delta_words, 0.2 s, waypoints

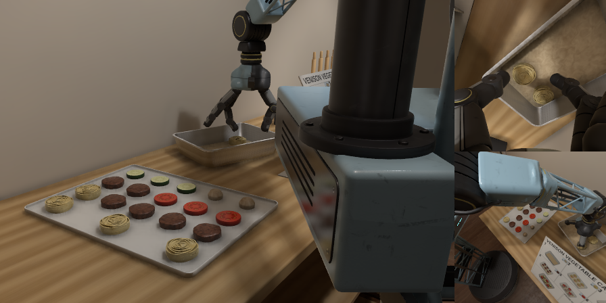R 71 300 1201, 1 100 1, -100 1 9, 65, tips 0 -45 176, 30 120 160, 0 43 178, -30 120 160. Camera 398, 1 31 95, 100 -2 0

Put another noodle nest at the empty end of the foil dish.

R left 29 up 6 near 49 cw 3 open 3t500498500i500504498m500501500r500504498
